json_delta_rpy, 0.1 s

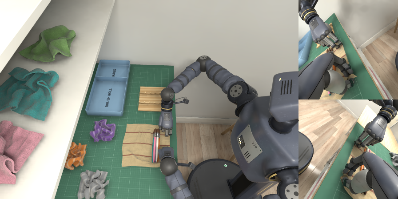R 397 -242 795, 0 3 -100, 17 98 3, 8, tips 15 38 123, 24 61 125, 6 61 125, -10 41 59, -22 41 54. L 426 -72 795, 0 -3 -100, 17 99 -3, 9, tips 16 -37 123, 23 -61 124, 6 -60 124, -10 -42 58, -22 -41 53. Base. Camera 581 355 1840, -8 -62 -78, -99 12 0

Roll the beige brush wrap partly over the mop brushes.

{"right": {"position": {"x": 0.2, "y": 1.1, "z": 0.0}, "grip": 0.15, "thumb": {"thumb_x": 0.0, "thumb_y": -1.5, "thumb_z": 0.5}, "ring": {"ring_x": 0.0, "ring_y": -0.2, "ring_z": 1.5}, "little": {"little_x": -0.2, "little_y": 0.0, "little_z": 1.4}}, "left": {"position": {"x": -0.1, "y": -0.7, "z": 0.0}, "grip": 0.14, "thumb": {"thumb_x": -0.6, "thumb_y": 1.7, "thumb_z": 0.3}, "middle": {"middle_x": 0.0, "middle_y": -1.5, "middle_z": 0.9}, "ring": {"ring_x": -0.1, "ring_y": 0.3, "ring_z": 1.3}, "little": {"little_x": -0.2, "little_y": 0.5, "little_z": 1.4}}}
